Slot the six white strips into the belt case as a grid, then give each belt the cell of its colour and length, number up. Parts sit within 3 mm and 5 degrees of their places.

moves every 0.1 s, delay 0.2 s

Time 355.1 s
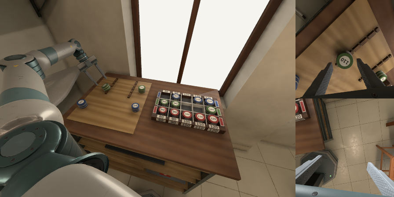C543 R630578265500600500582500442128e638493181 L416626423542590489569475568068e383557346 E535543

L505508497
L510517496
L512522495
L511521495
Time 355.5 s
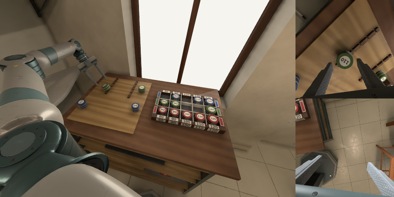C543 R630578265500600500582500442128e638493182 L417627423542590490569475568068e383558346 E535543

L509515496
L506510497
hold
hold
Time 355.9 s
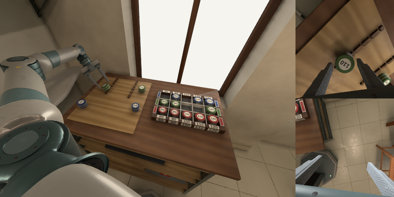C543 R630578265500600500582500442128e638493182 L420634422542590490570475568068e383559346 E535543

hold
L500499499500500500479
hold
hold
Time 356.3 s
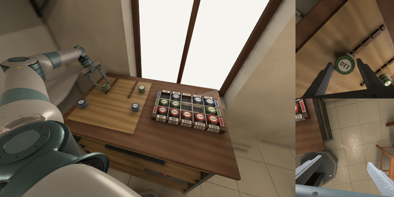C543 R630578265500600500582500442128e638493182 L421635422542590490569475568055e383559346 E535543

hold
L500497499
L500491499
L500484499500500501500
L502482498502500506500
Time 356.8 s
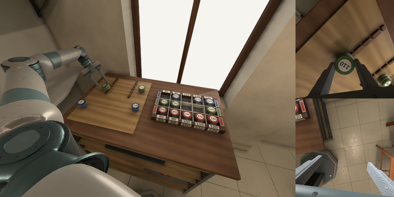C543 R630578265500600500582500442128e638492182 L421635422542590489570476568055e383559346 E535543

L503484497503500512500
L504487497504500517500
L504488497505500519500
L503489498505500519500
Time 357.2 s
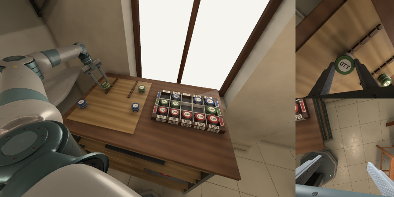C543 R630578265500600500582500442128e638493182 L422630422533594492572481567055e382557345 E535543

L503489498505500519500
Re500500503 L503489498505500519500e506492506
L503489498504500518500
L502491498503500514500
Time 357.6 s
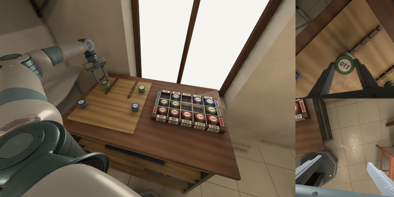C543 R630578265500600500582500442128e638492182 L422627422512599497574493566055e382556345 E535543

hold
L501496499501500503500
hold
L500498499
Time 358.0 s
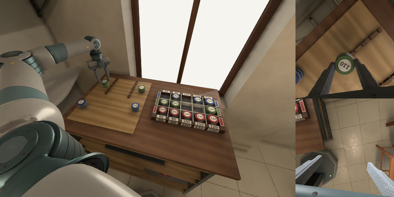C543 R630578265500600500582500442128e638492182 L423625421500600500575500566055e383554346 E535543

hold
L508495496500496500500
L522488491500490500500
L539483485500481500500
L555484480500473500500
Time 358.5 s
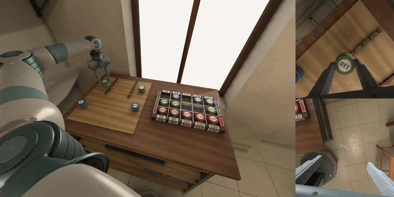C543 R630578265500600500582500442128e638492182 L425624421500600500572500569055e384554346 E535543

L564488477500467500500
L569494475500465500500
L571497474500463500500
L571498474500463500500
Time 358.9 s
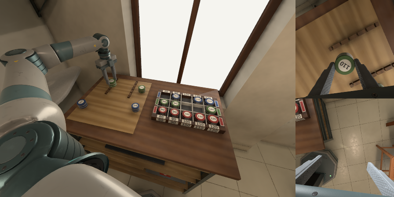C543 R630578265500600500582500442128e638492182 L443620415500600500547500588055e388553350 E535543

L571498474499462499500e534495523
L571498474499462499500
L572498474500462499500
L572498474500463500500
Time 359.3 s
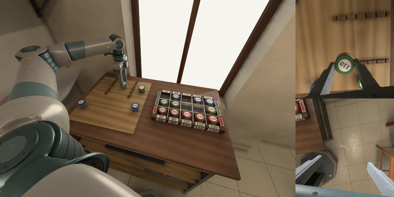C543 R630578265500600500582500442128e638492182 L465621407500600500508500600055e397552356 E535543

L571499474500463500500
L571499474500463500500e550497523
L571499474500462499500e552494521
L571498474500462499500e556494520
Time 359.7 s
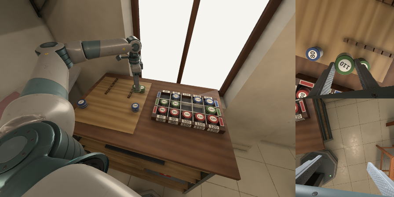C543 R630579264500600500582500442128e638492182 L488621399499600500468500595055e411552364 E535543

L571498474500462499500
L571498475500463500500
L570499475500463500500
L571499475500463500500
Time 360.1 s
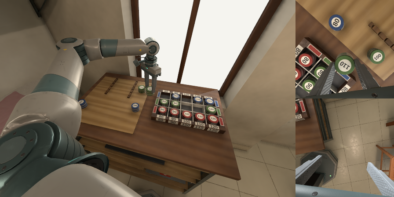C543 R630578264500600500582500442128e638492181 L511620391500600500432500574055e428550369 E535543

L570499475500462500500
L571498474501462500500
L570499475501462500500e569497501
L571498474501463499500e569495497
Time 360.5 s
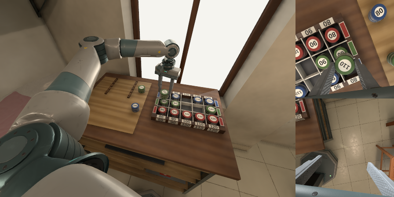C543 R630578264500600500582500442128e637492181 L533620383499600499409499540055e449549372 E535543

Re501500503 L570499475500463499500
L570498475500463499500
L571498475500462499500
L570499475501462500500
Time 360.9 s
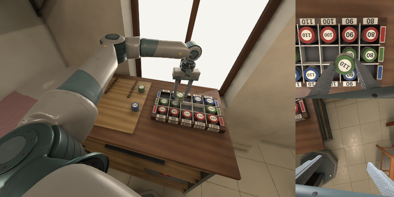C543 R630578264500600500582500442128e637492181 L555620376499600499400499501055e471547371 E535544

L562502478501465500500
L547506483501470500500
L529514489500478499500
L513523494500487499500
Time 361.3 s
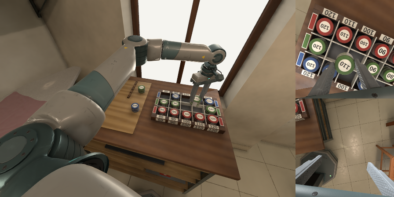C543 R630579264500600500582500442128e637492182 L577622368499600500409499459055e491548366 E535543

L504531498500494499500
L500535499
L499532500
L499523499
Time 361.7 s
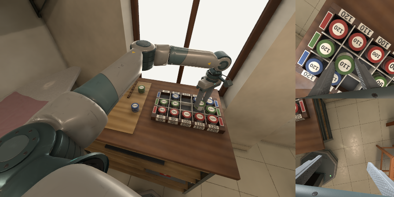C543 R630578264500600500582500442128e637492181 L580630367500600500412500452055e495553364 E535543

L499513500
hold
hold
hold
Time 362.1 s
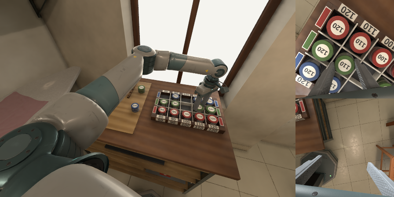C543 R630579264500600500582500442128e637492181 L580636367500600500412500452055e495556364 E535543

L499499499
hold
hold
hold
L498499500
L497499500
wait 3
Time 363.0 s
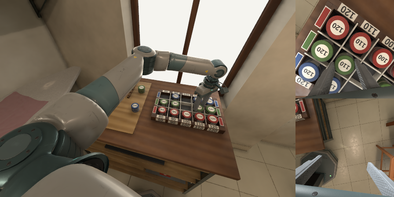C543 R630579264500600500582500442128e637492181 L580636367500600500412500452055e495556364 E535543

hold
L499499500500500500510
L499499500500500500508
hold
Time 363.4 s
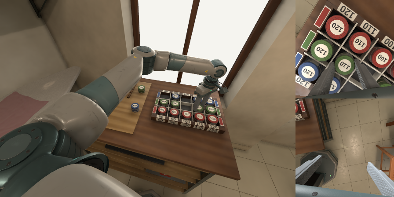C543 R630579264500600500582500442128e637492181 L579636367500600500412500452065e495556364 E535543

hold
L498492499
L498481499
L492473503
L480475510
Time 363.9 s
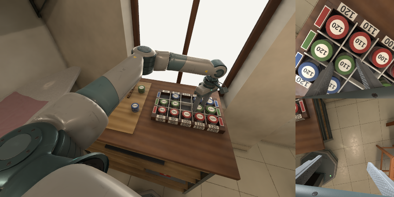C543 R630579264500600500582500442128e637492181 L579636367500600500412500452063e495555364 E535543

L465482519500500500503
L451490527
L442496531
L438498534
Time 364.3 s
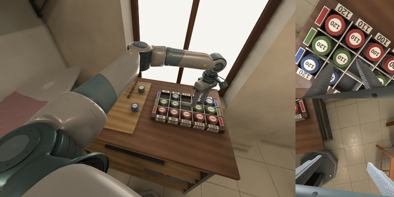C543 R630579264500600500582500442128e637492182 L573628371500600500412500452066e486552368 E535543

L437499534
L437499534
L437499534
L437499534
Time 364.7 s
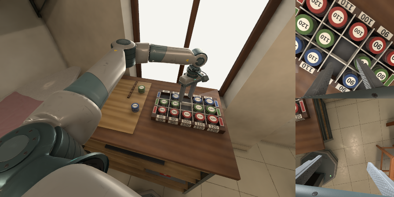C543 R630579264500600500582500442128e637493181 L555628381500600500412500452066e468552372 E535543

L437499534
L437500534
L437500534
L437499534
